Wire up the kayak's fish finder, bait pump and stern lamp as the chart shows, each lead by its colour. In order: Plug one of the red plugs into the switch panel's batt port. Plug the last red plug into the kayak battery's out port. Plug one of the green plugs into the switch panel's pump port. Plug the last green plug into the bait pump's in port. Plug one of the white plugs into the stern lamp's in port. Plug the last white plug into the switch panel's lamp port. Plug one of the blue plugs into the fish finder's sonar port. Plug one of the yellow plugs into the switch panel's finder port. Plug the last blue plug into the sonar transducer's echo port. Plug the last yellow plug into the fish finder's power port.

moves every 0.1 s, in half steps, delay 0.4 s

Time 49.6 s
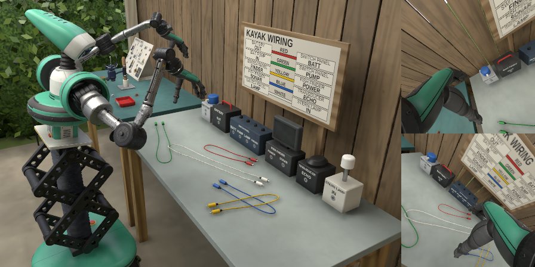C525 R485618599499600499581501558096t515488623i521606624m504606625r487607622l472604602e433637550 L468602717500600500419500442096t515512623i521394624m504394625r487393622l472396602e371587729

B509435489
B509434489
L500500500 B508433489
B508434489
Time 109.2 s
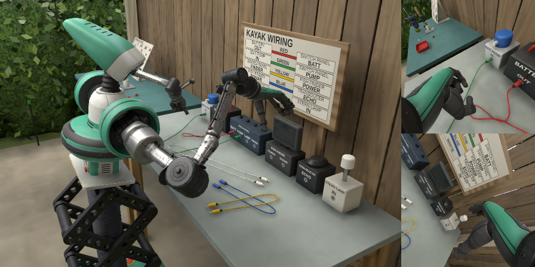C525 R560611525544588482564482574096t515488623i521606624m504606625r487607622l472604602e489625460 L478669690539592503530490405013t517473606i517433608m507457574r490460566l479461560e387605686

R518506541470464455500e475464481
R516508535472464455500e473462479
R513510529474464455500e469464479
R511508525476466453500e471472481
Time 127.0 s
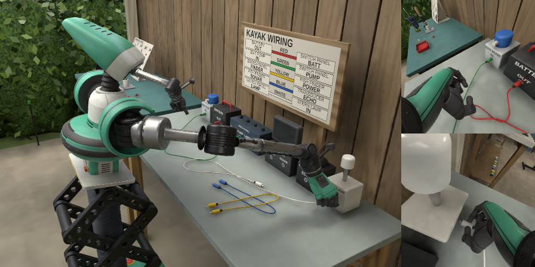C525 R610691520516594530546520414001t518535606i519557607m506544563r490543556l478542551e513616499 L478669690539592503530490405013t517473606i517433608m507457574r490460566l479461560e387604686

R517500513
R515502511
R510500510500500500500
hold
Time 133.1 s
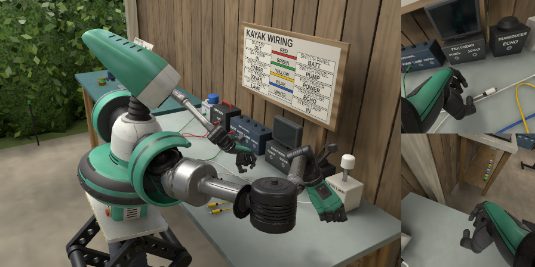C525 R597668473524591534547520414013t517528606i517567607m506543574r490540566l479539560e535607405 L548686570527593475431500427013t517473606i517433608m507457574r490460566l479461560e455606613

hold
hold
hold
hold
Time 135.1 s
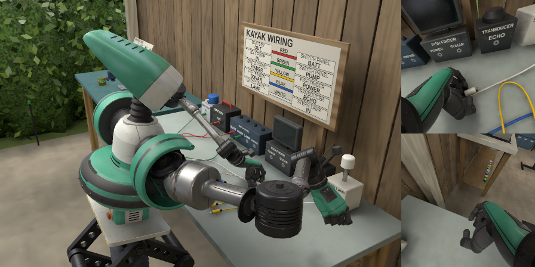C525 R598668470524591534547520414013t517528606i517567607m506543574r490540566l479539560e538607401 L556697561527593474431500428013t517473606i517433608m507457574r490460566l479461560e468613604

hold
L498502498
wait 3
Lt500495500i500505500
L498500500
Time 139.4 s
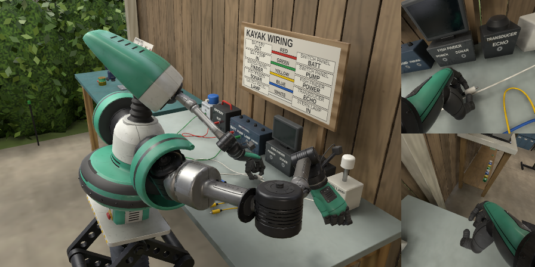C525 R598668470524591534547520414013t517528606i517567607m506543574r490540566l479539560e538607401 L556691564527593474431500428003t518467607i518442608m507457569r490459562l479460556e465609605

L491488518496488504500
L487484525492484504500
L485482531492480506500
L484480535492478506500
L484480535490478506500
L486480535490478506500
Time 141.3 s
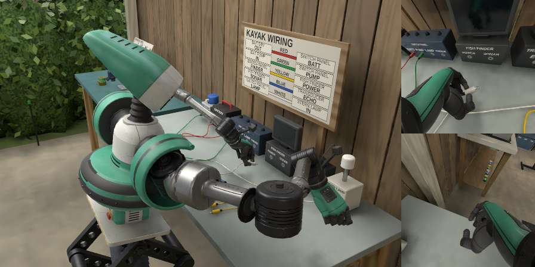C525 R598668470524591534547520414013t517528606i517567607m506543574r490540566l479539560e538607401 L550683578528592471457485411002t518467607i518442608m506457570r490459563l478460557e456606609

L464508630504432502500t503478486l501499498
L464506630504432502500m500499498r500499498l500499498
L468504622502436502500
L471504608502444502500m500499498r499499498l500500498e510504498
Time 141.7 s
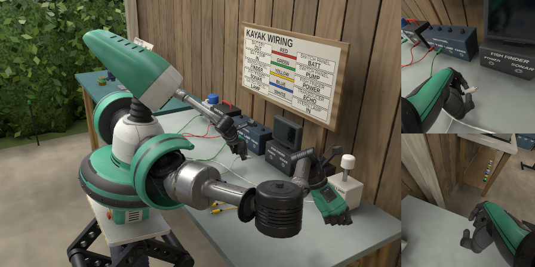C525 R598668470524591534547520414013t517528606i517567607m506543574r490540566l479539560e538607401 L545684595534592481484486402000t517465606i519443608m506457567r490459560l478460555e452605611

L480504573502460502500
L488500541502476502500
L497500516
L500498504
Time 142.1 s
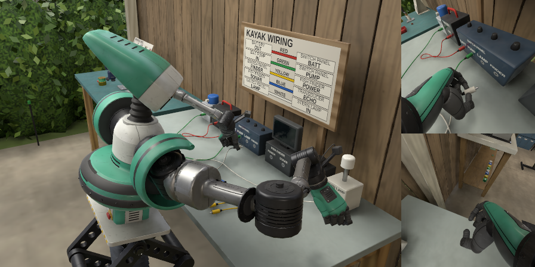C525 R598668470524591534547520414013t517528606i517567607m506543574r490540566l479539560e538607401 L538686622538592499529487405001t517465606i518443608m506456564r490458557l479458552e449608612

hold
hold
hold
hold
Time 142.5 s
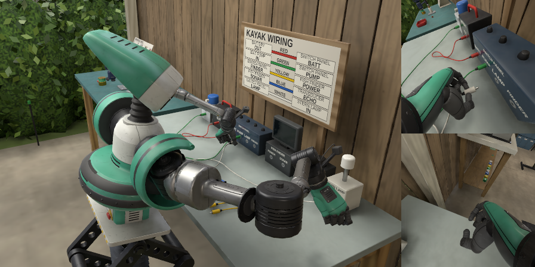C525 R598668470524591534547520414013t517528606i517567607m506543574r490540566l479539560e538607401 L535686633536593507548488413001t517465606i518443608m506456563r490457556l478459551e451608612

L504502504500500502500
L512504507498498504500
L527510515496496506500
L537514520496494508500
L539512518496496506500
L533506514
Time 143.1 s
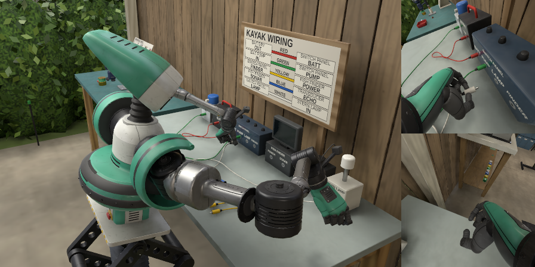C525 R598668470524591534547520414013t517528606i517567607m506543574r490540566l479539560e538607401 L535687633536593507548488413001t517465606i518443608m506456563r490457556l478459551e451608612

L525500513
L519500511
L516500509500500500500
L514500507500498500500
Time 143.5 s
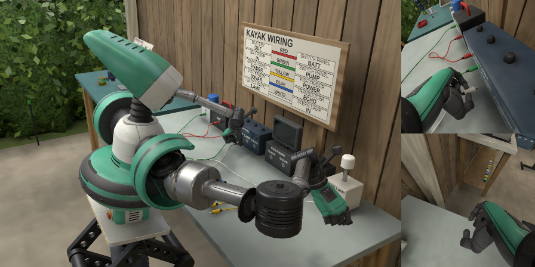C525 R599668470524591534547520414013t517528606i517567607m506543574r490540566l479539560e538607401 L542689636531595505551488415001t517465606i518443608m506456563r490457556l478459551e460611608

L516500507500496500500
L516500507500494500500
L518500507500492500500
L520500507500492500500
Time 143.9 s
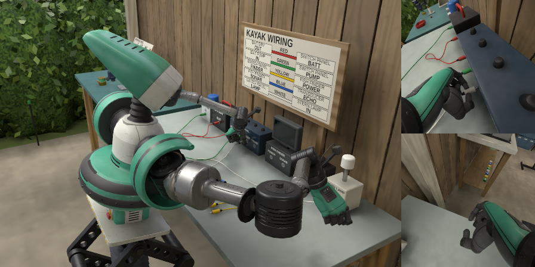C525 R598668470524591534547520414013t517528606i517567607m506543574r490540566l479539560e538607401 L546689639531595505551488415001t517465606i518443608m506456563r490457556l478459551e464613606

L522500507
L518500507
hold
hold
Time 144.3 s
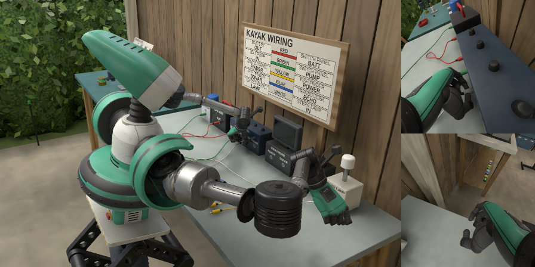C525 R598668470524591534547520414013t517528606i517567607m506543574r490540566l479539560e538607401 L548689640530595507556488418001t516465606i518443608m506456563r490457556l478459551e468614604

hold
L510500504500504500500
L504500502502508500500
L498500498502510500500
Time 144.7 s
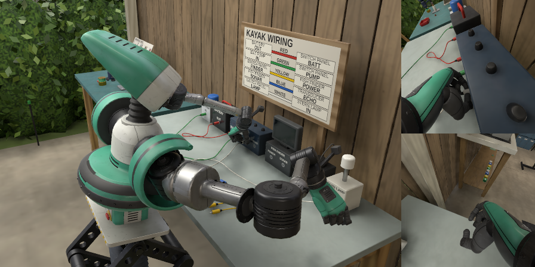C525 R598668470524591534547520414013t517528606i517567607m506543574r490540566l479539560e538607401 L549689640530595507557488419000t514464605i518443608m506456563r490457556l478459551e470615602

L496500496500508500500
L498500496
hold
hold
Lt501488494i502512494
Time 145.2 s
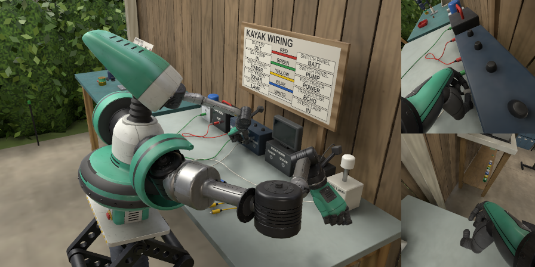C525 R598668470524591534547520414013t517528606i517567607m506543574r490540566l479539560e538607401 L549689640531595507554489416000t516465606i518443608m506456563r490457556l478459551e468614604

L500500500t499500500i500501500
Lt500501500i500499500
L500500500t500501499
Lt500502499i500499499
L500500500t500503499i500498499
Lt500508502i499492500m500501504r500501504l500501501
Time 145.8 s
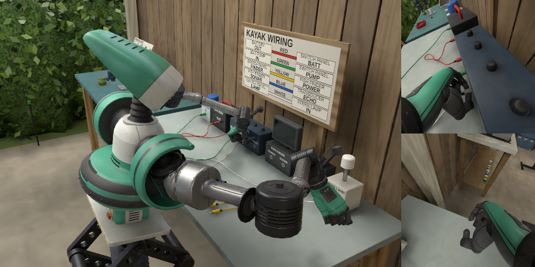C525 R598668470524591534547520414013t517528606i517567607m506543574r490540566l479539560e538607401 L548689640531595506552488416002t517465606i518442608m506456563r490457556l478459551e467614604

Lt500507501i499492499m500502507l500502505
Lt500503501i499495500m500501509r500502507l500501504
Lt501499500i500499500l501501506
Lm500499504r500499503
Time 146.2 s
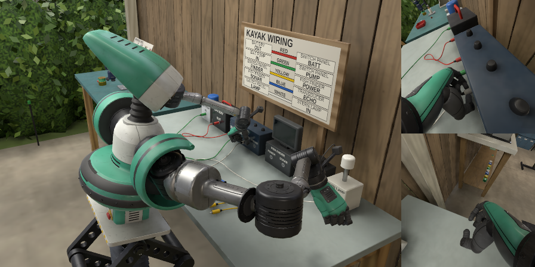C525 R598668470524591534547520414013t517528606i517567607m506543574r490540566l479539560e538607401 L548689640531595506552488416006t517469605i518439608m506456563r490457556l478459551e467614604

Li500501500r500500502l501500504
L500492500r500500502l500500502
L498478500m500500501
L488464493r500501501
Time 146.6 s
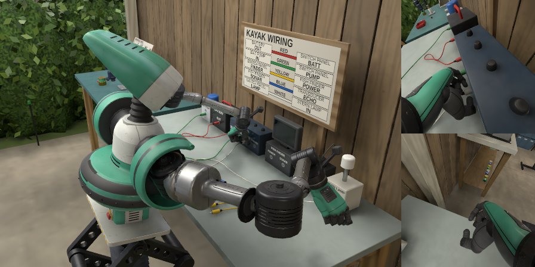C525 R598668470524591534547520414013t517528606i517567607m506543574r490540566l479539560e538607401 L548689640531595506552488416013t517473607i517433608m506457572r490459563l479461557e467614604

L467454482
L450458466500496500500
L442474451500486500500
L449490432502470500500
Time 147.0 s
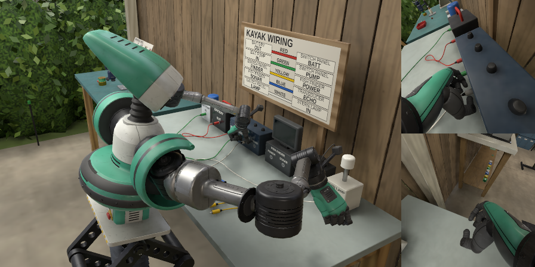C525 R598668470524591534547520414013t517528606i517567607m506543574r490540566l479539560e538607401 L548686640531595506552488416013t517473607i517433608m506457574r490459565l478461559e467613604

L468496415504452502500e525488485
L483496403504438502500
L489496394504430504500
L487500393504428504500
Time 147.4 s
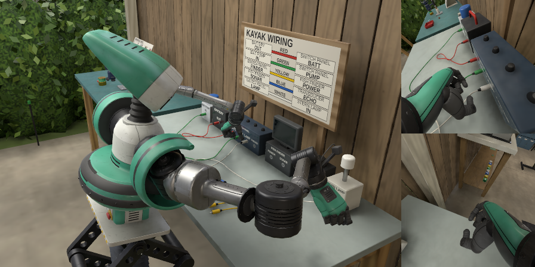C525 R598668470524591534547520414013t517528606i517567607m506543574r490540566l479539560e538607401 L538680632531595508557488419013t518473607i517433608m506457574r490460566l478461559e458607609

L487502393504426504500e570508451
L487504393504426504500e567496445
L489506392504426506500e561498443
L489508392502428506500e555504445
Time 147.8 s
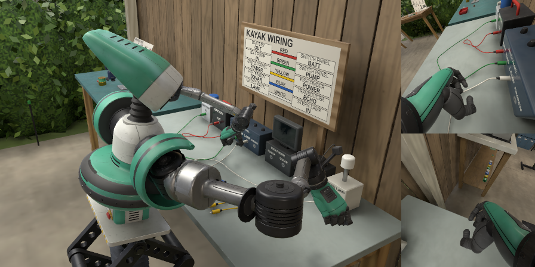C525 R598668470524591534547520414013t517528606i517567607m506543574r490540566l479539560e538607401 L535679616525594521583491445013t517473607i517433608m506457574r490460566l478461559e466606604

L489514392502426506500e544512452
L487516395502426506500e532520462
L487520395500426506500
L489520398500430506500
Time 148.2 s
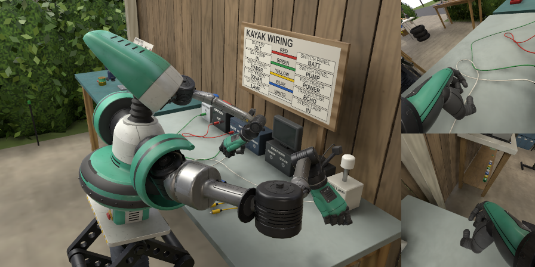C525 R598668470524591534547520414013t517528606i517567607m506543574r490540566l479539560e538607401 L532680592506594534600494498013t517473607i517433608m506457574r490460566l478461559e479607594

L489522404498434506500
L490518424498448504500
L494512452498466502500
L497506474498482500500
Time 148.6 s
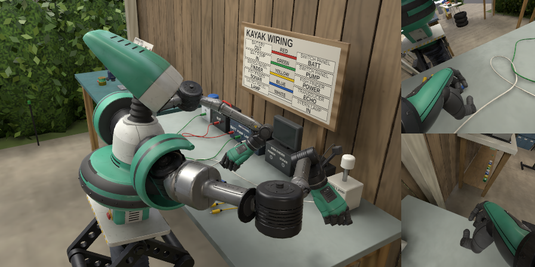C525 R598668470524591534547520414013t517528606i517567607m506543574r490540566l479539560e538607401 L529682574488593534591497541013t517473607i517433608m506457574r490460566l478461559e486610586

hold
hold
hold
L496504506
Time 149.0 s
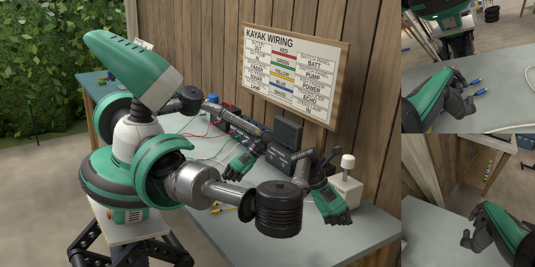C525 R598668470524591534547520414013t517528606i517567607m506543574r490540566l479539560e538607401 L527686558473593527570500571013t517473607i517433608m506457574r490460566l478461559e487615585

L491512512
L483522525500498500500
L478530533
L479528531
L485522521
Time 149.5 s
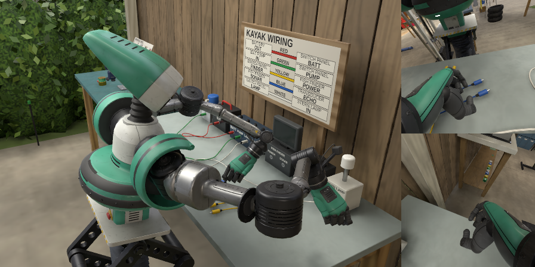C525 R598668470524591534547520414013t517528606i517567607m506543574r490540566l479539560e538607401 L527686557473593526569500573013t517473607i517433608m506457574r490460566l478461559e487615586

L492518508
L496520502
L498520498
L498518498
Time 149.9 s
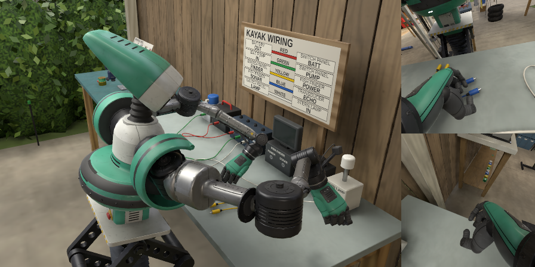C525 R598668470524591534547520414013t517528606i517567607m506543574r490540566l479539560e538607401 L523692563473593525568500573013t517473607i517433608m506457574r490460566l478461559e484617590

L500512498
L500508498
hold
hold
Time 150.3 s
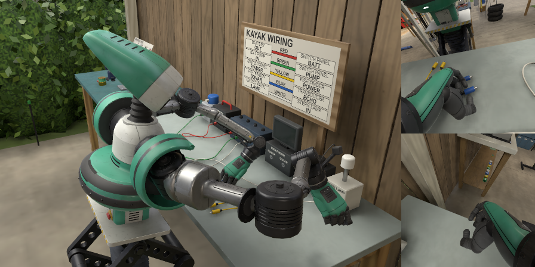C525 R598668470524591534547520414013t517528606i517567607m506543574r490540566l479539560e538607401 L522695564472593525568500573013t517473607i517433608m506457574r490460566l478461559e483619590

Lt499500500
hold
hold
hold
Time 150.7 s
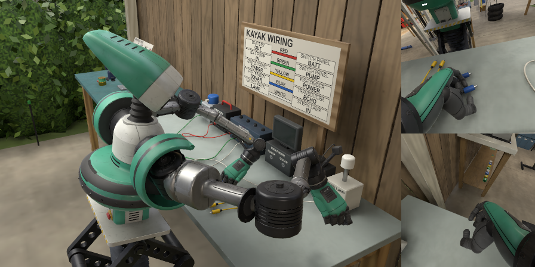C525 R598668470524591534547520414013t517528606i517567607m506543574r490540566l479539560e538607401 L522698564473593525568500573013t518473606i517433608m506457574r490460566l478461559e484620589

Lt498500500
hold
hold
L496500496t500495500i501505500
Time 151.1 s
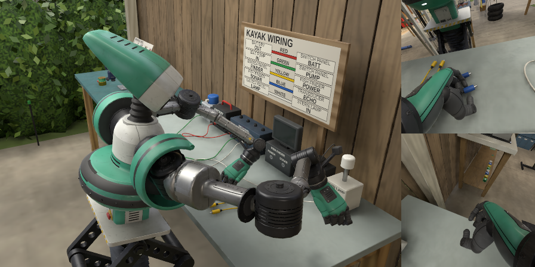C525 R598668470524591534547520414013t517528606i517567607m506543574r490540566l479539560e538607401 L522698564473593525568500573013t518473606i517433608m506457574r490460566l478461559e484620589

L494500494
L494500494i500505500
Li500505500
Li501505500
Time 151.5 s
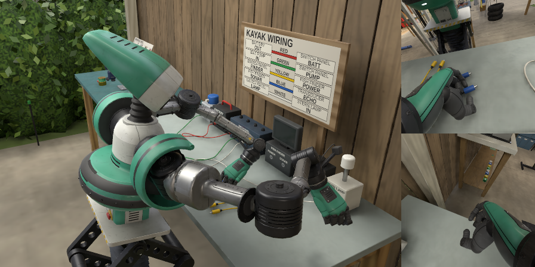C525 R598668470524591534547520414013t517528606i517567607m506543574r490540566l479539560e538607401 L522698564473593525568500573013t517473606i517433608m506457574r490460566l478461559e484620589

Lt500498500i501505500
Lt500498499i500503498
Lt501489494i502510493m500500498r500499498l501500498
Lt503481489i504517488m500500497r500500497
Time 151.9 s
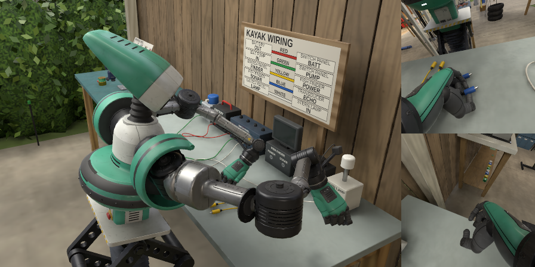C525 R598668470524591534547520414013t517528606i517567607m506543574r490540566l479539560e538607401 L521698563473593525568500573005t518468606i518439608m506457574r490460566l478461559e483620590

Lt502484491i503515491m500500497r500500497l501500497
Lt501488495i502512495m500500497r500500497
Lt501491496i502509496m500500497r500500497l501500497
Lm500500497r500500497
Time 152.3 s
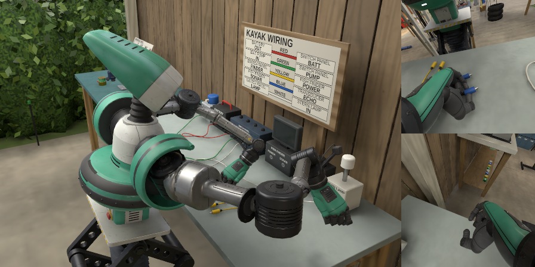C525 R598668470524591534547520414013t517528606i517567607m506543574r490540566l479539560e538607401 L521698563473593525568500573002t518467606i519442607m506457573r490460565l479461559e483620590

Li501510495m500500497r500500497l500500498
L500496500m500500497r500499497l500500498
L500488500
L500472500i500510494m500500497r500499498l500499498
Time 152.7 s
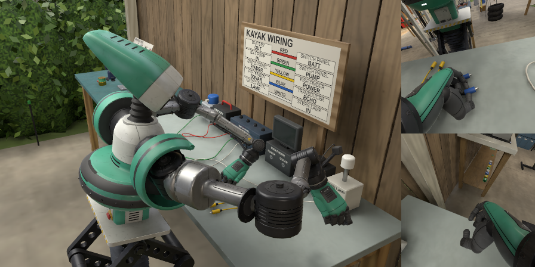C525 R598668470524591534547520414013t517528606i517567607m506543574r490540566l479539560e538607401 L521698563473593525568500573001t518466606i520443607m506457570r490460562l479461556e483620590

L500456500
L502450502500504500500
L508454504500512500500m500499499r500499499l500499499
L520466505502526498500
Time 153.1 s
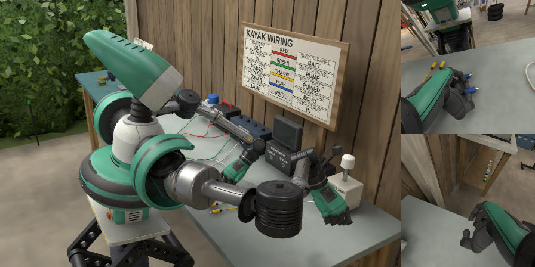C525 R598668470524591534547520414013t517528606i517567607m506543574r490540566l479539560e538607401 L521697563473593525568500573001t518466606i521443608m506457566r490459558l479461553e483620590

L534478506502542496500
L545486510504556494500m500499500r499499499l500499500e534484454
L551488512504564494500t502490495i502511494e534482450
L553488513504568494500t502487493i502513492e530482452
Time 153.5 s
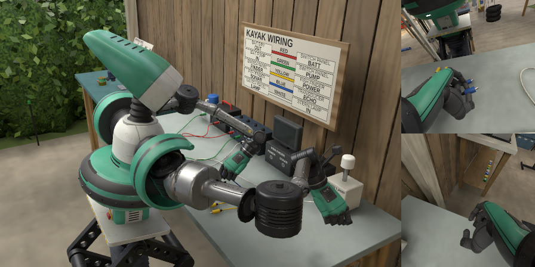C525 R598668470524591534547520414013t517528606i517567607m506543574r490540566l479539560e538607401 L521688563474593526571500571001t518466606i519443608m506456563r490459557l478460551e482615591

L553490513502568494500t502485492i503515491
L553492515502568492500t502482490i502517489
L551494516500568492500t503480488i503518487
L551498514498568492500t503478487i505520486
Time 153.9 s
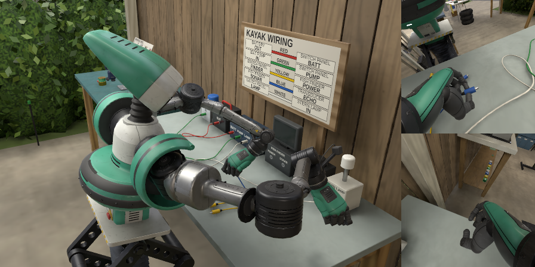C525 R598668470524591534547520414013t517528606i517567607m506543574r490540566l479539560e538607401 L529685565486593534588497547002t518466606i519443608m506455563r490458556l478458551e488612583

L553500515498568492500
L553504515498568492500t503479487
L553506515498566494500
L553508515496566494500
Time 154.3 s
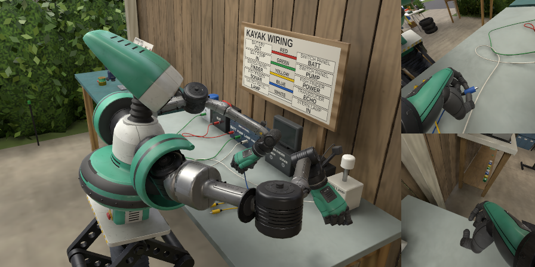C525 R598668470524591534547520414013t517528606i517567607m506543574r490540566l479539560e538607401 L542683568510593536600491496001t518466606i519443607m506455563r490457556l478458551e492609577

L553512515494566494500e487500523
L549512516494564494500e483506531
L543512514494556494500
L531508511496540496500
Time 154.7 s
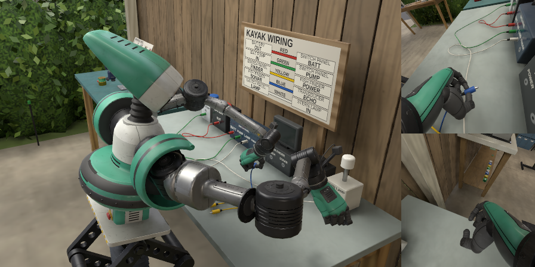C525 R598668470524591534547520414013t517528606i517567607m506543574r490540566l479539560e538607401 L553683571528593525586487451001t519465606i518443608m506455563r490457556l478458551e492606577

L518504507498524496500
L508502502t502480487i504519486r500499500
Lt501484491i503516490m500500499r500499499l500500499
L500500500500500500500t501489494i503512493m500499498l500499499
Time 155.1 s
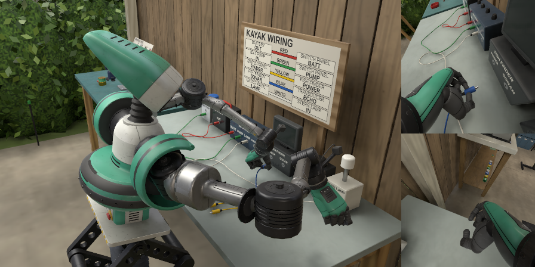C525 R598668470524591534547520414013t517528606i517567607m506543574r490540566l479539560e538607400 L564686574538592506557482420001t519465606i518443608m506455563r490457556l478458551e489607581

Lt500491496i501510495m500500499
Lt501491495l501500500
L500500500
L506502504
